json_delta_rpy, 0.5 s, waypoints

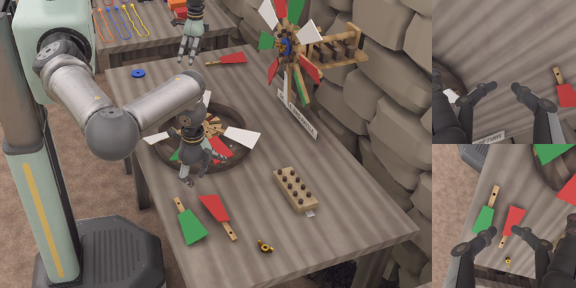R 374 -329 139, 4 6 -100, 76 64 7, 24, tips 0 -22 145, 23 102 129, 0 20 147, -23 101 131. L 479 361 141, -5 -5 -100, 50 86 -7, 24, tips 0 22 145, 23 -102 129, 0 -20 146, -23 -102 129. Base. Camera 239 -1286 1049, 15 76 -63, 98 -19 1

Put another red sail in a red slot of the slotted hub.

{"right": {"position": {"x": 71.7, "y": -87.6, "z": -90.0}, "rotation": {"roll": 7.5, "pitch": 7.9, "yaw": -24.4}, "thumb": {"thumb_x": 0.0, "thumb_y": 0.1, "thumb_z": 0.1}, "index": {"index_x": 0.0, "index_y": 0.1, "index_z": -0.1}, "middle": {"middle_x": 0.0, "middle_y": 0.3, "middle_z": -0.7}, "ring": {"ring_x": 0.0, "ring_y": 2.3, "ring_z": -2.3}}, "left": {"position": {"x": 0.5, "y": -0.9, "z": 0.1}, "thumb": {"thumb_x": 0.0, "thumb_y": -0.6, "thumb_z": 0.0}, "index": {"index_x": 0.0, "index_y": -0.1, "index_z": -0.1}, "middle": {"middle_x": 0.0, "middle_y": 0.3, "middle_z": 0.1}, "ring": {"ring_x": 0.0, "ring_y": 0.1, "ring_z": 0.3}}, "base": {"forward": 0.0, "left": -0.1, "turn_left": 0.0}}
